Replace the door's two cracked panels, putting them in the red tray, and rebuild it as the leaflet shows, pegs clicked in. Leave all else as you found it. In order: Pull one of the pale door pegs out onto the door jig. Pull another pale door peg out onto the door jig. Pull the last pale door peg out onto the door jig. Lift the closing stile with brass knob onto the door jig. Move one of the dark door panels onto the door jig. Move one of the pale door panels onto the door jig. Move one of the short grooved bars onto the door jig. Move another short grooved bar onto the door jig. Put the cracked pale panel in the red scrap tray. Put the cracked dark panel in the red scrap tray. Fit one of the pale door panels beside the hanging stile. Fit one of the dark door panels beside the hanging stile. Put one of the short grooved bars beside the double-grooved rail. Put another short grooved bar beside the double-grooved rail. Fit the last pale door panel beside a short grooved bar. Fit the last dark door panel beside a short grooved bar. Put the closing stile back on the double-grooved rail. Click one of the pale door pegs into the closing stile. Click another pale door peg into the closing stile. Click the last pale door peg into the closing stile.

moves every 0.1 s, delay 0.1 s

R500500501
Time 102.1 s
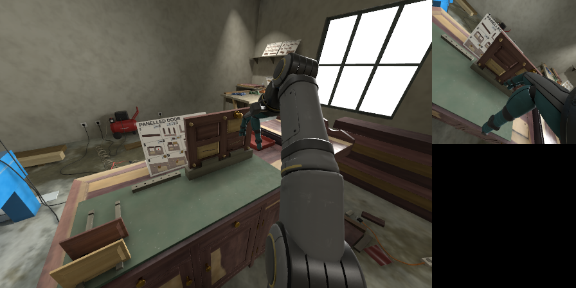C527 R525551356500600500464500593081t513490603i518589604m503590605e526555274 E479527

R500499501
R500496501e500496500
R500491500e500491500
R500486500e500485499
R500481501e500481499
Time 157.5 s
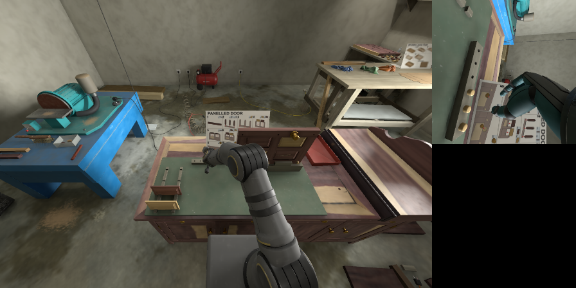C545 R493668400544575549432492573015t512519605i513559606m505537562e519580312 E500545

R510428482509517505500
R509427482509517505500
R510427483509516505500
R512428484509517504500
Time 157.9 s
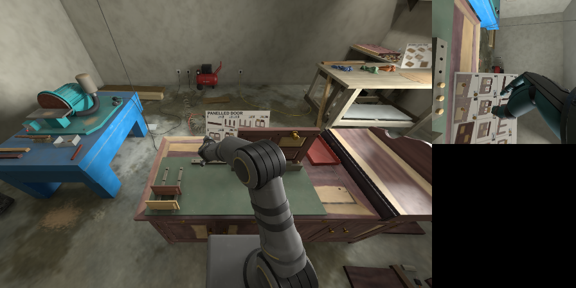C545 R497642394548573548449479583015t512519605i513559606m505537562e521564299 E500545

R516430484508517503500
R527435487505518501500
R540443492502519498500
R555459499497518495500
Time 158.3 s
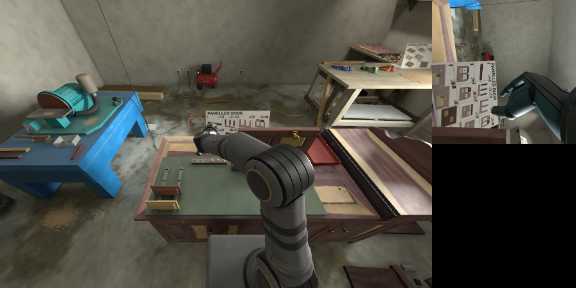C545 R504618389555571544468469589015t512519605i513559606m505537562e525555287 E500545

R566475504493517492500
R572489509490515490500
R574498511488514489500
R573502512487512489500
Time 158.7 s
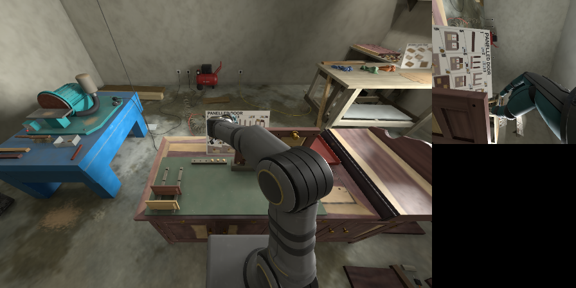C545 R527609390569567526484479597015t512519605i513559606m505537562e529553284 E500545

R573503512487512489500
R570504511489510490500
R566505509491509492500
R558507506494505495500
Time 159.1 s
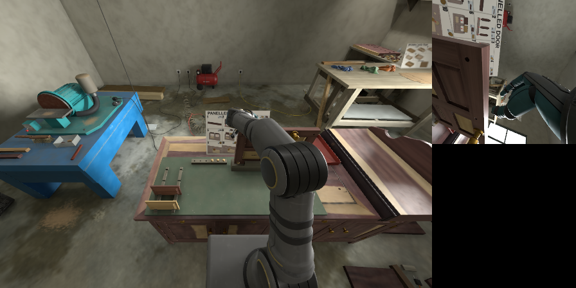C545 R553610393580560505496496600015t512519605i513559606m505537562e532556290 E500545

R550507503497503497500
R540507501
R530505500
R518503500
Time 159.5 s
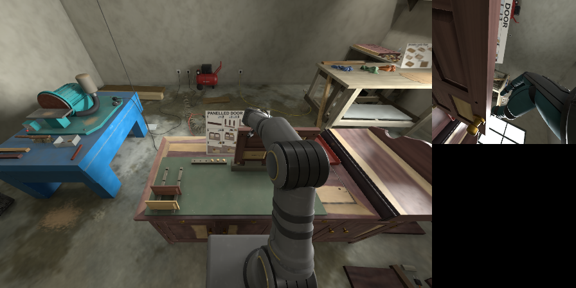C545 R570612394582557500500500600015t512519605i513559606m505537562e536558294 E500545

hold
hold
hold
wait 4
R500500501
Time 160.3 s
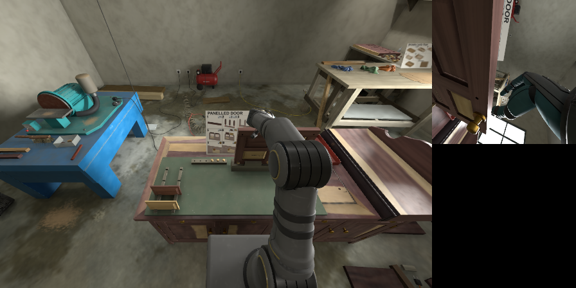C545 R573613394582557500500500600015t512519605i513559606m505537562e537558294 E500545

hold
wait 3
Rt500497500i500505500m500500504
Rt500488501i500515501m499502518
Rt500478500i503522500m499520535
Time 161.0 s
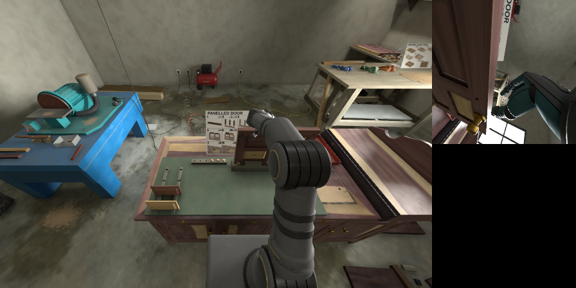C545 R573613394582557500500500600018t512518605i513561606m505536564e537558294 E500545

Rt501474498i506523498m500546537
Ri505516497m501545524
Ri504509498m501535508
hold
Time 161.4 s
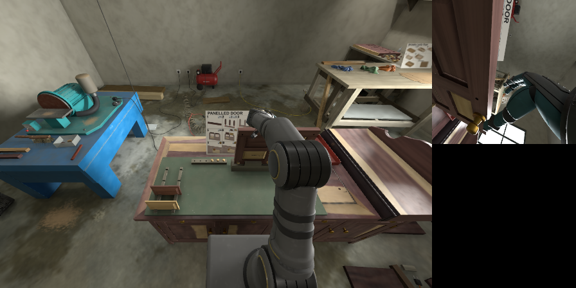C545 R573613394582557500500500600073t513494604i518585605m504573605e537558294 E500545

Rt500498500
hold
hold
hold
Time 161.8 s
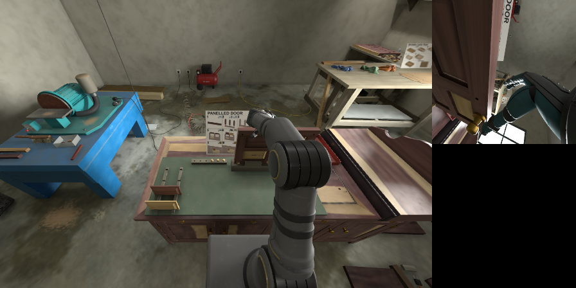C545 R573613394582557500500500600081t513489603i520589604m505589606e537558294 E500545

R501510499t500503501i500494501m500498500
R501521499t500508501i500488501m500492499
R500529500t500512501i500485501m500489500
R500528501t500512500i500488500m500488500
R501521500t500511500i500488500m500488500
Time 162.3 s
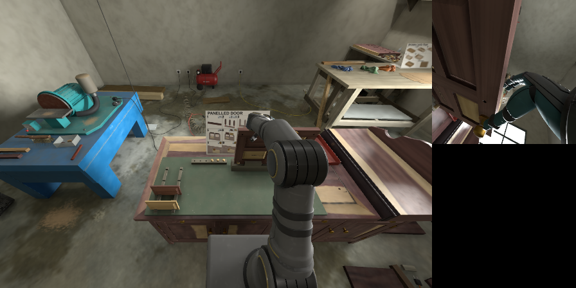C545 R573619394582557500500500600070t513497605i520578605m505582605e536559296 E500545

R501514499t500512500i500495500m500488500
R501506500t500506500i500495500m500495500
Rt500505500m500495500
Ri500498500m500499500
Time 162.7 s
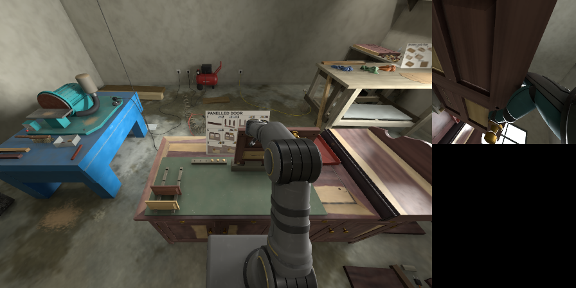C545 R573625394582557500500500600046t513510605i520568605m505569605e536560298 E500545

Rt500510499i500495499m500494499
Rt500501500i500499500m500499500
Rt500509499i500496500m500494499
R500501500t500497500i500502500m500501500
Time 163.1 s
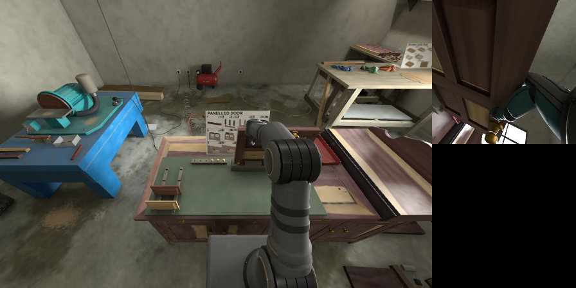C545 R573625394582557500500500600036t513516604i520564605m505565605e536560298 E500545

hold
hold
R501501500
hold
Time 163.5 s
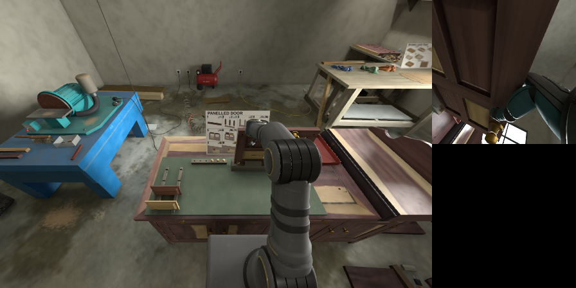C545 R573625394582557500500500600038t513514604i520565605m505565605e536560298 E500545

hold
Rt501512500i499495501m498494501
Rt501513500i499491499m498489497
Rt502517498i499488498m499488496
Rt502517497i499488497m500489496
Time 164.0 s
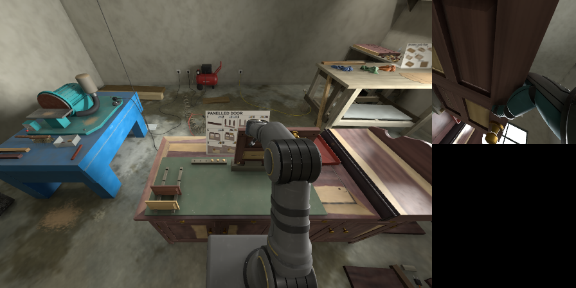C545 R573625394582558500500500600027t514521604i519561605m503560605e536560298 E500545

Rt502520494i499488496m501489495
Rt501520494i500488496
Rt500520494
Rt500521493m500490495
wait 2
R500499501497499499500
R500498501493498499500
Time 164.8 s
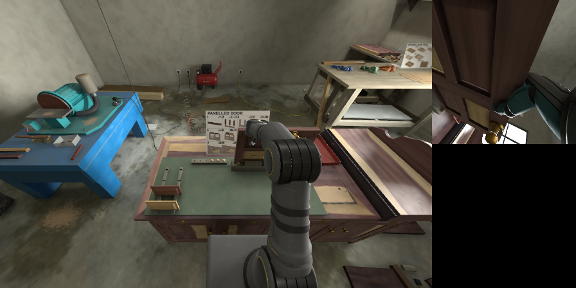C545 R573625394582557500500500600018t514524605i520555604m504555602e536560298 E500545

R501498501491498499500
R501497500491498498500
R500495500494499498500
R500494500
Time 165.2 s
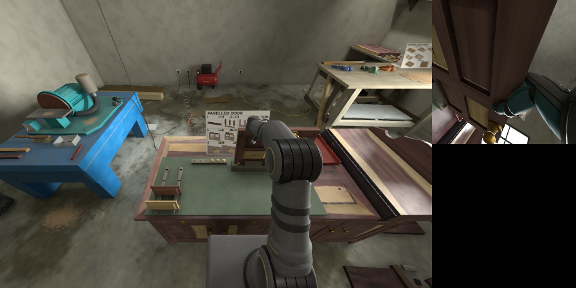C545 R573625394582557496499509600018t515524605i520555604m504555602e537561298 E500545

R501494500499500499500
hold
hold
R500498500
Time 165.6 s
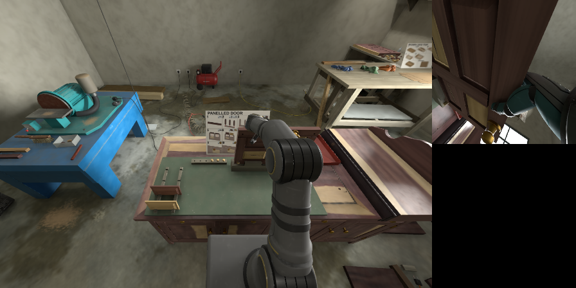C545 R573624394583555495498512599018t516524605i520555604m504554602e537561298 E500545

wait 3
R500496500
R500493500
R500488499
R500484499
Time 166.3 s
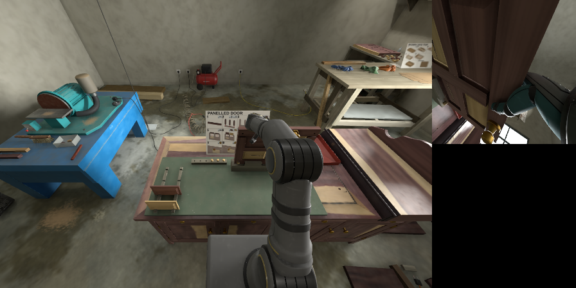C545 R573623394583555495498512599018t516524605i520555604m504554602e537561298 E500545

R500480500
R500477499
R500468496
R500462487
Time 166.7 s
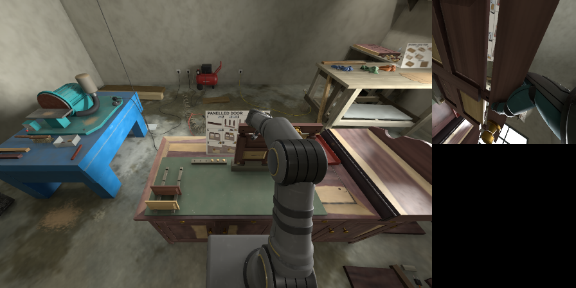C545 R573617394583556495498512599018t516524605i520555604m504554602e538559296 E500545

R500471466
R500491444
R501516434499501499500
R501537439499502498500
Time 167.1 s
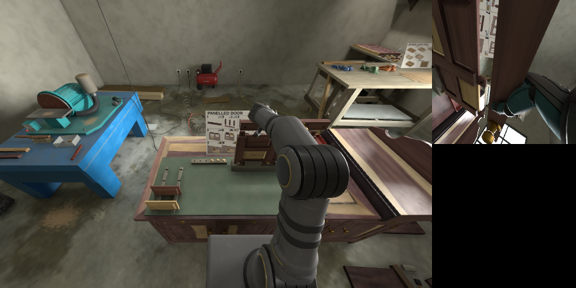C545 R573607384583555495498512599018t516524605i520555604m504554602e538553285 E500545

R500556454498504497500
R500568469498505497500
R500574478498504498500
R500576482498503498500
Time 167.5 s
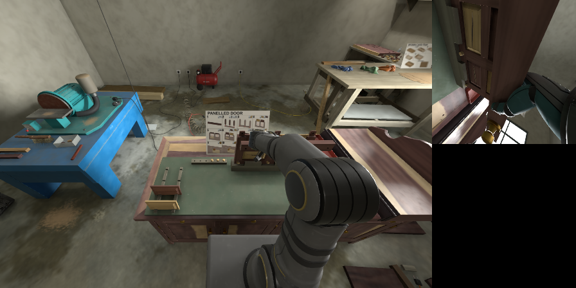C545 R573624366584553492502513599018t516524605i520555604m504554602e537551278 E500545

R500576482
R500575482500500500500
R500575482501498501500
R501574482501497502500
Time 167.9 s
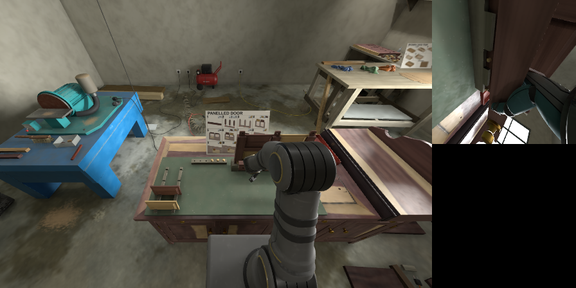C545 R573652359585551489504514599018t516524605i520555604m504554602e536557293 E500545

R500571482501496503500
R501566485501496503500
R500555489
R500544494
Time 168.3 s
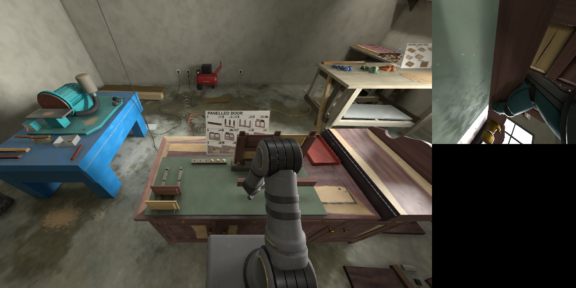C545 R574678353584554493500513599018t516524605i520555604m504554602e535571310 E500545

R500532497500499501500
R500523498
R501513499
hold
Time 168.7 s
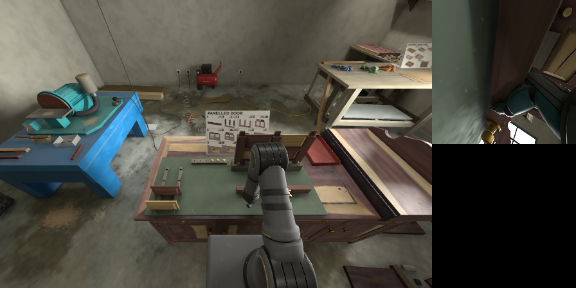C545 R574691352583555495498512599018t516524605i520555604m504554602e535583317 E500545

hold
hold
R500500500500500500500t499511497i499494498m500496498
Rt499500500i500499500m500499500
Rt500499500i500501500m500501500
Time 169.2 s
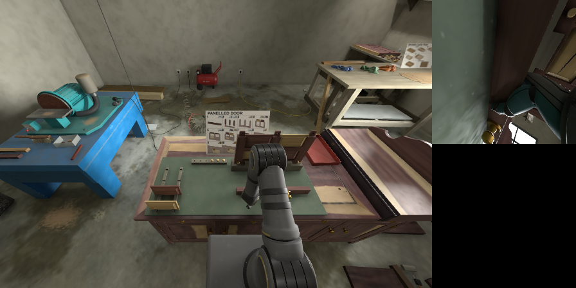C545 R574694351583555495498512599018t516524605i520555604m504554602e535584318 E500545

R500498500t500499500i500502500m500502500
R500486500t500499500i500502500m500502500
R500472501t500498500i500502500m500503500
R500459502500500502500t498489499i500508501m500509502
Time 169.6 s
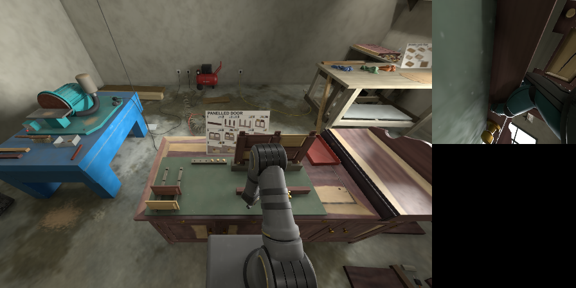C545 R573693351583556495498512599023t517522605i520558604m504556602e535583318 E500545

R499453503501501507500t497488499m501509503
R497451507503502515500t497493499i500505501m501506502
R494452510504502523500t498499499m501501501
R492455513506502528500t499502500m501500500
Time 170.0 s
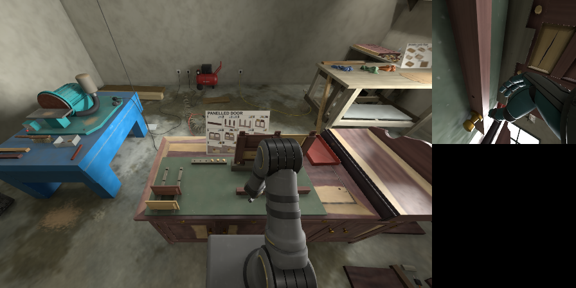C545 R573679352580560495498511599040t515512605i520565605m504565604e537568307 E500545

R491457514506502531500
R491459515506502532500t499501500
R491459516505502533500m500501501
R491458516504502533500
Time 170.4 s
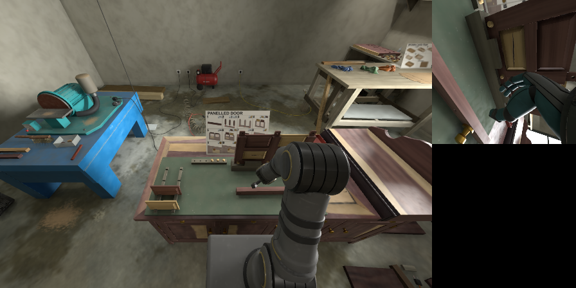C545 R568662358551586499498502600040t513513604i520566605m505565605e541555289 E500545

R490456517504502533500
R488453519503501533500
R487450521501500533500
R487447522499499534500
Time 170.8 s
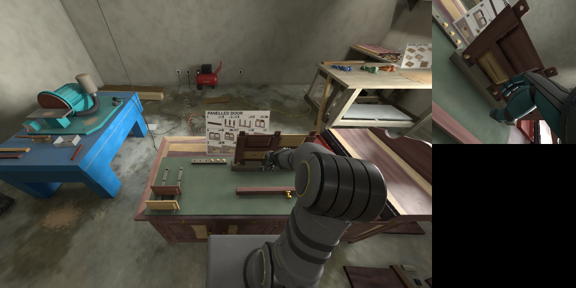C545 R563647364513599504500496600040t513513604i520566605m505566606e542551279 E500545

R487447524498499533500
R488450531497499530500
R488458540497499526500
R492473548498499518500
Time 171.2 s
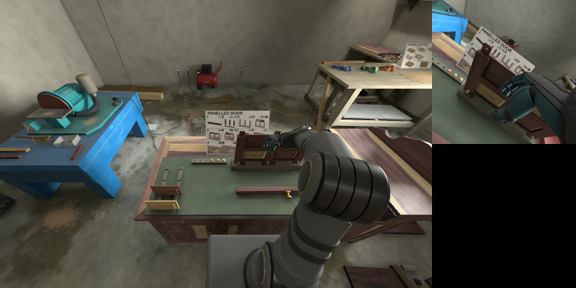C545 R557628372473596502500498600040t513513604i520566605m505566606e544552280 E500545

R495489551499500510500
R498506545500500504500
R499519535
R500529520
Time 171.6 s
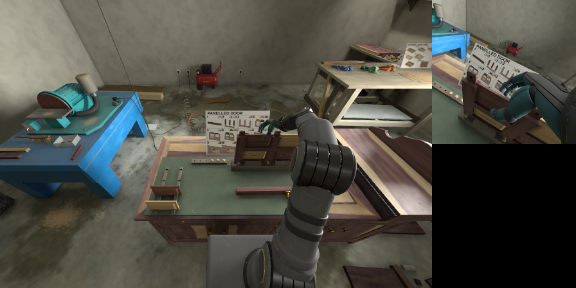C545 R554621389458591499500501600040t513513604i520566605m505566606e547559294 E500545

R500533509
R500532502
R500527500
R500517500
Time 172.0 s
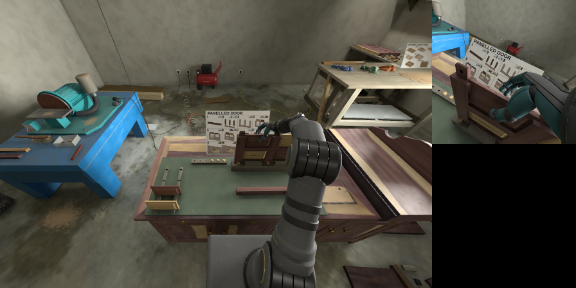C545 R554631394457591499500501600040t513513604i520566605m505566606e549563300 E500545

hold
hold
hold
Rt501505501i498494500m498494500
R501500500t500507501i499496501m498496501
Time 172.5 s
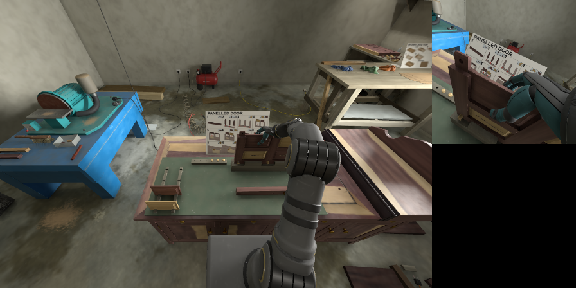C545 R554637394458591500500500600040t513513604i520566605m505566606e550564301 E500545

Rt501514499i499491499m499492498
Rt501514498i500491499m500492498
Rt502514497i500491498m500492497
Rt502513497i499492498m500492497
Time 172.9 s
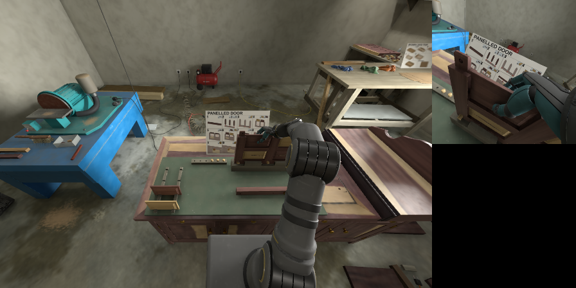C545 R554637394458591500500500600019t513525604i519556605m503558604e550564301 E500545

Rt502513496i499492497m500492496
Rt501513496i499492497m500492496
hold
Rt500514495m501492496
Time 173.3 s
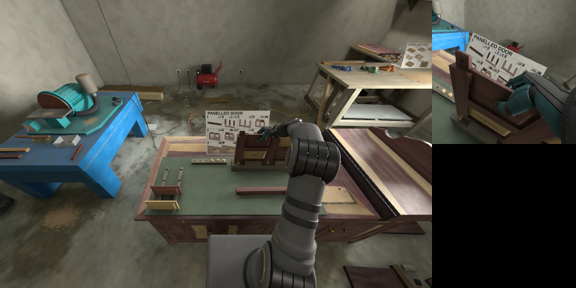C545 R554637394458591500500500600011t514529604i519553604m503553603e550564301 E500545

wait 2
R500490500
R500479500
R500463500
R501453500
